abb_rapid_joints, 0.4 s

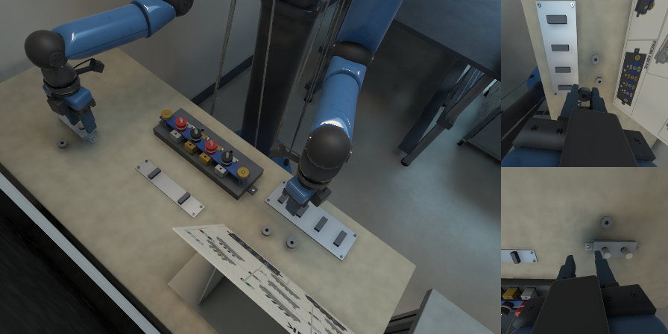R joints 18 3 93 0 -96 -16, 435 -331 893, -1 1 -100, -5 -100 -1, 39. L joints 5 -4 107 -1 -102 60, 410 244 928, 1 1 -100, 91 -42 0, 24. Torso joints 817. Base. Camera 787 203 1588, -53 -12 -84, -41 90 13
T_ROB_R: MoveAbsJ [18.3,2.9,92.9,0.5,-96.3,-15.6], vmax, fine, tool0;
T_ROB_R: g_MoveTo 38.6;
T_ROB_L: MoveAbsJ [4.7,-4.0,106.8,-0.5,-102.4,60.1], vmax, fine, tool0;
T_ROB_L: g_MoveTo 24.3;
Set_torso [817.5];
Set_base [0.0,0.0,0.0];

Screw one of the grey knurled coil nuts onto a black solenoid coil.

T_ROB_R: MoveAbsJ [24.1,12.3,74.3,0.1,-86.6,-24.8], vmax, fine, tool0;
T_ROB_L: MoveAbsJ [-12.1,-6.9,114.3,0.2,-107.3,108.2], vmax, fine, tool0;
T_ROB_L: g_MoveTo 14.6;
